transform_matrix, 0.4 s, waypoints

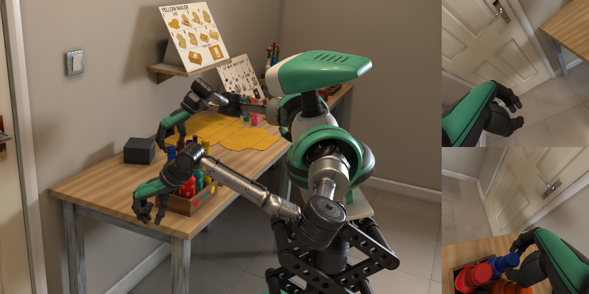R 535 -55 215, 0 1 -100, 97 26 0, 27, tips 15 25 125, 24 68 125, 6 67 125, -9 42 56, -22 42 51. L 552 379 192, 0 1 -100, -93 36 0, 13, tips 15 -33 124, 24 -61 125, 6 -61 125, -10 -40 66, -21 -40 59. Base. Camera 432 1471 822, -4 -93 -36, -100 2 5
right matrix: -0.260 0.965 -0.005 0.535 0.965 0.260 0.010 -0.055 0.011 -0.002 -1.000 0.215; gripper: 0.027; thumb: 0.015 0.025 0.125; index: 0.024 0.068 0.125; middle: 0.006 0.067 0.125; ring: -0.009 0.042 0.056; little: -0.022 0.042 0.051
left matrix: -0.363 -0.932 0.003 0.552 -0.932 0.363 0.005 0.379 -0.006 -0.001 -1.000 0.192; gripper: 0.013; thumb: 0.015 -0.033 0.124; index: 0.024 -0.061 0.125; middle: 0.006 -0.061 0.125; ring: -0.010 -0.040 0.066; little: -0.021 -0.040 0.059
base: 0.000 0.000 0.000

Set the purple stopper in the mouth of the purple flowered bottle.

right matrix: -0.261 0.965 -0.002 0.539 0.965 0.261 -0.004 -0.071 -0.003 -0.003 -1.000 0.238; gripper: 0.046; thumb: 0.015 0.016 0.124; index: 0.024 0.077 0.125; middle: 0.006 0.077 0.125; ring: -0.010 0.041 0.062; little: -0.021 0.041 0.055
left matrix: -0.371 -0.929 0.006 0.553 -0.929 0.371 -0.002 0.379 0.000 -0.007 -1.000 0.192; middle: 0.007 -0.060 0.124
